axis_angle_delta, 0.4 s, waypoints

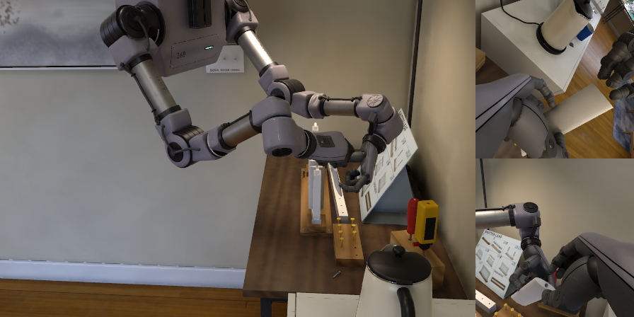R 568 -63 352, -18 60 -78, 70 63 33, 27, tips 15 26 124, 22 68 125, 5 68 126, -11 40 66, -27 37 59. L 545 -2 270, -70 -64 -32, -68 43 60, 25, tips 16 -20 109, 23 -75 109, 5 -46 63, -12 -43 56, -28 -40 51. Base. Camera 1134 -1163 853, -57 73 -37, 79 61 -3

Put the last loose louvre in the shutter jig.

right position: -0.7 1.6 -1.9; rotation: 0.83 -0.01 0.55 0.4; gripper: 2.7; thumb: 0.0 0.0 0.0; index: 0.0 0.0 0.0; ring: 0.0 0.0 0.0; little: 0.0 0.1 -0.1
left position: 0.0 0.0 0.0; gripper: 1.0; thumb: 0.2 -0.9 -0.2; index: -0.1 0.7 -0.2; middle: 0.0 0.0 0.0; ring: 0.0 0.0 0.0; little: 0.0 0.0 0.1
base: 0.0 0.0 0.0
